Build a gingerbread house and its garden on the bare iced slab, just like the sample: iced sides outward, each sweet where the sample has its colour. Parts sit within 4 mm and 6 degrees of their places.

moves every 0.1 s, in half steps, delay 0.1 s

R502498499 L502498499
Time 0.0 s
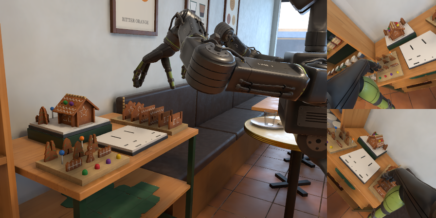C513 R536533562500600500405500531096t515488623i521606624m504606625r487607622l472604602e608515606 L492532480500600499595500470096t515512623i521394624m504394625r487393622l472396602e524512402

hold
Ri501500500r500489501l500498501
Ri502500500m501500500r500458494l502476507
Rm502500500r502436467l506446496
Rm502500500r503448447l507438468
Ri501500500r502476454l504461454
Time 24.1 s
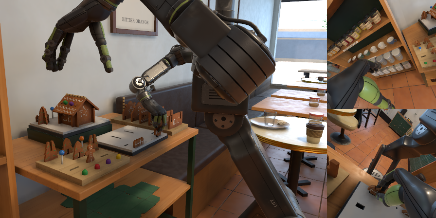C513 R495595560501600500584499446004t515538625i524557626m506557625r490543556l478541551e521512610 L455512400500600500598500478096t515512623i521394624m504394625r487393622l472396602e523506351

R500508500
R502510499
R503510501
hold
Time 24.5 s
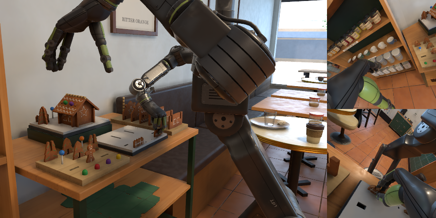C513 R495597560501600500584500446004t515538625i524557625m506557625r490543556l478541551e521513609 L455512400500600500598500478096t515512623i521394624m504394625r487393622l472396602e523506351

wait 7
Rt500505499i499498499m500498499
Rt500499500i500499500m500499500
Rt500498500i500502500m500502500
Rt500496500i500504500m500504500
Rt500490500i501511500m500511500r500499502l500499502
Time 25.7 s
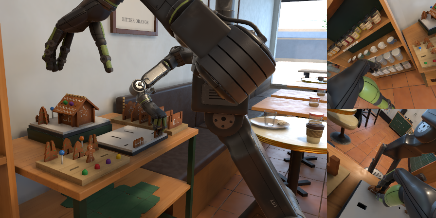C513 R495598560501600500584500446007t515536625i524558626m506558625r490543556l478541551e521513609 L455512400500600500598500478096t515512623i521394624m504394625r487393622l472396602e523506351

R500498500t500489500i500510500r500497503l501497503
Rt500493500i500507500m500506500r500498506l500498505
Ri499502500r500499504l500499503
R503498501r500500503l500500502
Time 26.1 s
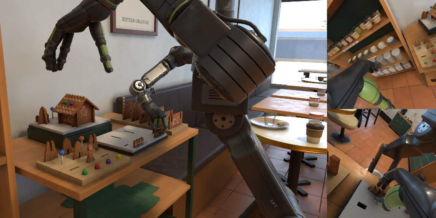C513 R494598560501600500584500446027t515526625i524568625m506567625r490540560l478539555e521513609 L455512400500600500598500478096t515512623i521394624m504394625r487393622l472396602e523506351

Rr500500502l501500502
R503490501r500500502
R503472501r500500502
R489460487r500500502l500500502
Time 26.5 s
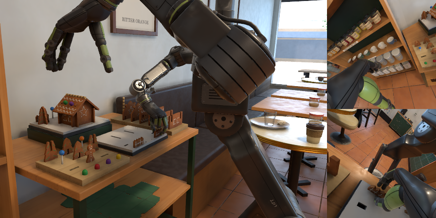C513 R495596560501600500584500446027t515526625i524568626m506567625r490540563l479539557e522512610 L455512400500600500598500478096t515512623i521394624m504394625r487393622l472396602e523506351

R470456461498502501500r500500502
R447458433495502503500r500500502
R428466413494500505500
R418472402492500506500
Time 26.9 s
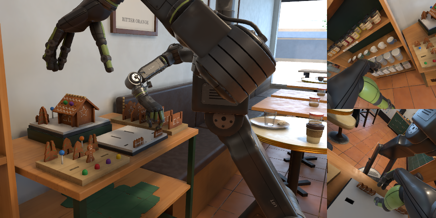C513 R486587549499600498584499445027t515526625i524568626m506567625r490540566l478539559e511510604 L455512400500600500598500478096t515512623i521394624m504394625r487393622l472396602e523506351

R419478397490502507500e419498439
R419480397488502508500
R419480399487502511500
R419484399487502511500
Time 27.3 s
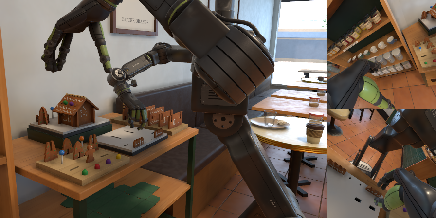C513 R466582526494599491583500445027t515526625i524568626m506567625r490540566l478539559e493511589 L455512400500600500598499478096t515512623i521394624m504394625r487393622l472396602e523506351

R419486399487502509500
R417486398488500508500
R418488400489500510500
R426496407491502509500
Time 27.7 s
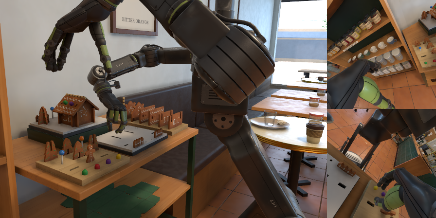C513 R448579502488598482583500444027t515526625i524568626m506567625r490540566l478539559e481514569 L455512400500600500598500478096t515512623i521394624m504394625r487393622l472396602e523506351

R434502421494502505500
R452512443495500504500
R474524470
R491524491
